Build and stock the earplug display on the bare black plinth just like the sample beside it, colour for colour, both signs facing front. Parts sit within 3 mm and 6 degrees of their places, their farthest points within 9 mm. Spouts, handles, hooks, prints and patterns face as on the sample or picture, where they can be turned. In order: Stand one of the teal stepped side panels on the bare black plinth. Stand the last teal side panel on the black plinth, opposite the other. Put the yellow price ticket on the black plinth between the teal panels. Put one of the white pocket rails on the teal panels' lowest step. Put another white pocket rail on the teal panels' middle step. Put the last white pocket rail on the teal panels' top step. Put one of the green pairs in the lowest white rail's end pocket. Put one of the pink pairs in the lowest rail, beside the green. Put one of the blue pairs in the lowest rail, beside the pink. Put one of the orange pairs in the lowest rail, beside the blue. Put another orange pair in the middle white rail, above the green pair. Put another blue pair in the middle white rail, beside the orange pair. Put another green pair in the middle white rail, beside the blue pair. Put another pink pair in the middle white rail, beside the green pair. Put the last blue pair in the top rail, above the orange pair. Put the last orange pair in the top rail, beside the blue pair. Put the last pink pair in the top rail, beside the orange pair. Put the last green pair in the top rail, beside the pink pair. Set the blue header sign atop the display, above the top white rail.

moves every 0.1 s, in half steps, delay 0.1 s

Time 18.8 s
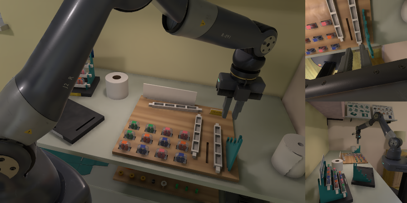C535 R563596372500600501598500481019e490509343

R534558487500508500500
R513558495
R502544499501500497500
R497522499501500497500
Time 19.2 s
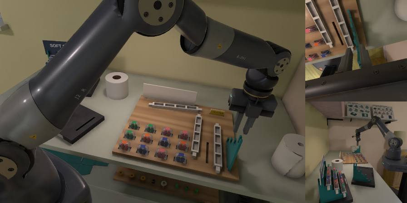C535 R568608370501600501597500478019e496515343

R497506499
hold
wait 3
R496500500
hold
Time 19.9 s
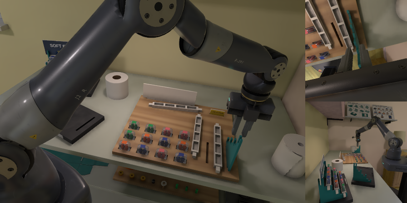C535 R568609370501600501597499478019e496515344

hold
hold
R498514501
R500530500
R499540498
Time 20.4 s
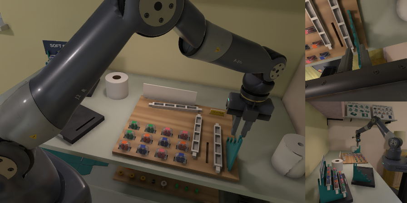C535 R568611371501600501597499478019e497516344

R499542498
R497538499
R497530499500500500493
R497520499
